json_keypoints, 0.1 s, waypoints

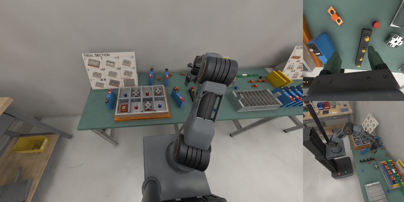R 551 -200 137, 0 0 -100, 29 -96 0, 70. Base. Head -5 56. Camera 11 160 718, 56 -5 -83, -9 -100 0
{"arm": {"points": [550.2, -199.9, 256.9, 537.6, -156.7, 137.0, 563.7, -242.6, 136.9]}, "base": [0.0, 0.0, 0.000], "head": [-0.088, 0.972]}

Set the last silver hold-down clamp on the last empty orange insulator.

{"arm": {"points": [552.2, -279.0, 257.4, 549.5, -234.9, 137.1, 555.5, -324.5, 137.7]}, "head": [-0.089, 0.970]}
